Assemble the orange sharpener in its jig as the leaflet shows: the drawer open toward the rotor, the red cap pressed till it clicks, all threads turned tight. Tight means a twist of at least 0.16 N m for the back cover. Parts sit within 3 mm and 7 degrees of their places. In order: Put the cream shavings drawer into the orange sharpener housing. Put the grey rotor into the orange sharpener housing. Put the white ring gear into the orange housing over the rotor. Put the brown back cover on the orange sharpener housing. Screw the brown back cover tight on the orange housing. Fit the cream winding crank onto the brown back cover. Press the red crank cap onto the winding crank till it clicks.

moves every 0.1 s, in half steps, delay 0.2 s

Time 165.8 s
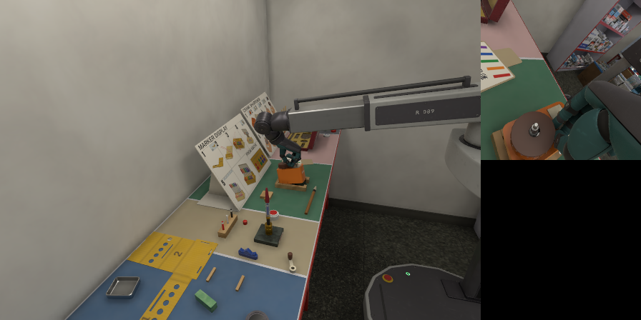C526 R544628498498600500598502518000t512545618i523560622m506554620r492529566l483531557e541574481

R495512511497472505500t505461502i500518499m501536502r500501503
R497504508498446506500t505479499r500501503l500500502
R498498503498420506500t502496500m500502500r500501503l500501502
R496502502499400504500t500504501m500496501r500501503l500501502
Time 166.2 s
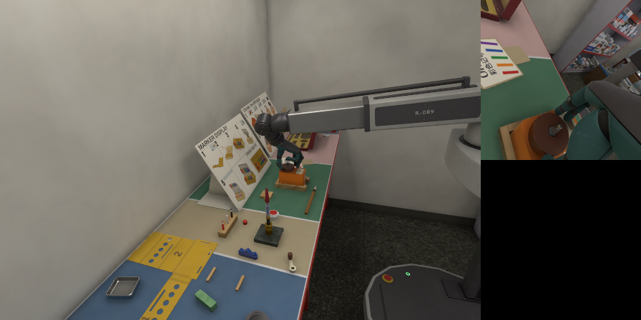C526 R543630500496600498595504532071t515503621i524587623m506592623r492530574l482531566e544575479

R493506503500392503500t499506501l500501502
R493508503502390501500t499504500m500497500r500500501l500500504
R495506504502390501500t500503500l500500503
R496502502502388501500t500502500
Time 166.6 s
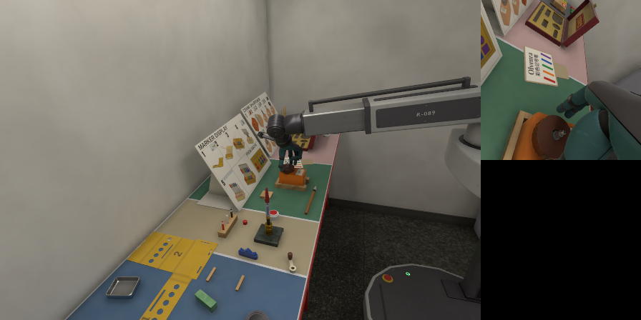C526 R542631500497600494551507586070t515504622i524589623m506590623r492531577l482532568e558575469

R497500500502388504500
R500500500502388504500
R499500502500390503500
R499498502500390503500
